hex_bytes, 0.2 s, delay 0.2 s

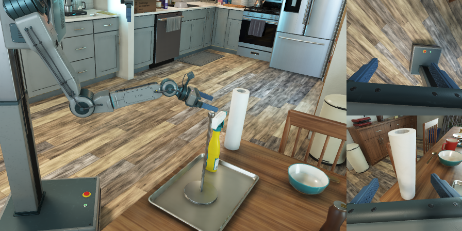R 206 512 1187, 95 32 6, 6 0 -100, 110. L -237 258 1742, 0 100 0, 17 0 -98, 110. Camera 728, 3 44 90, 100 -6 0

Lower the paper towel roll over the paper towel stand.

8018149FE800800800000800800800800800800000
